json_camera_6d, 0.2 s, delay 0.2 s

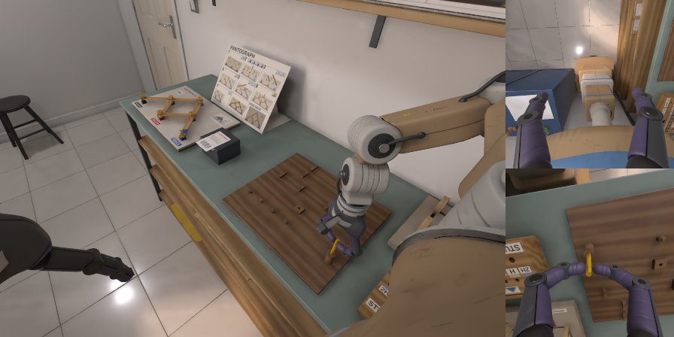R 204 187 616, 0 74 67, -49 -59 65, 9, tips 0 -14 131, 0 12 131. L -212 156 262, 0 75 67, 76 -43 48, 126, tips 0 75 146, 0 -74 147. Base. Head -40 42. Camera 641, 0 -74 -67
{"right": {"position": [0.204, 0.187, 0.616], "rotation": [-0.872, 0.327, -0.363, -0.489, -0.587, 0.646], "gripper": 0.009, "thumb": [0.000, -0.014, 0.131], "index": [0.000, 0.012, 0.131]}, "left": {"position": [-0.212, 0.156, 0.262], "rotation": [-0.646, -0.507, 0.571, 0.764, -0.432, 0.480], "gripper": 0.126, "thumb": [0.000, 0.075, 0.146], "index": [0.000, -0.074, 0.147]}, "base": [0.000, 0.000, 0.000], "head": [-0.700, 0.735]}

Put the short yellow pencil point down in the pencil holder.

{"right": {"position": [0.204, 0.187, 0.616], "rotation": [-0.872, 0.327, -0.363, -0.489, -0.587, 0.646], "gripper": 0.003, "thumb": [0.000, -0.011, 0.130], "index": [0.000, 0.007, 0.129]}, "left": {"position": [-0.212, 0.156, 0.262], "rotation": [-0.645, -0.507, 0.571, 0.764, -0.432, 0.480], "gripper": 0.126, "thumb": [0.000, 0.075, 0.146], "index": [0.000, -0.074, 0.147]}, "base": [0.000, 0.000, 0.000], "head": [-0.698, 0.735]}
